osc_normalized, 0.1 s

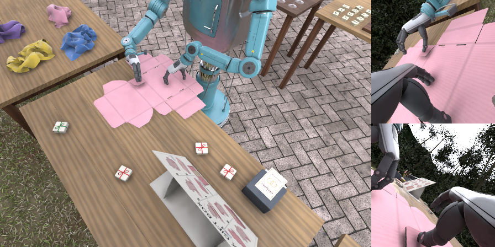R 518 -48 834, 31 64 -71, 30 64 71, 63, tips 16 8 124, 21 86 125, 4 85 125. L 345 49 801, -6 4 -100, -90 43 7, 83, tips 15 2 124, 21 -96 125, 4 -96 125. Base. Camera 900 717 1669, -39 -39 -83, -75 65 4

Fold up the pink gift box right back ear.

[-0.008, -0.085, 0.101, 0.000, 0.000, 0.000, -0.33, -0.006, -0.004, 0.004, 0.000, 0.000, 0.000, 0.000, 0.000, 0.000, 0.000, 0.000, 0.000, 0.000, 0.000, 0.000, -0.75, 0.000, 0.000, 0.000, 0.000, 0.000, 0.000, 0.000, 0.000, 0.000, 0.000, 0.000, 0.000]
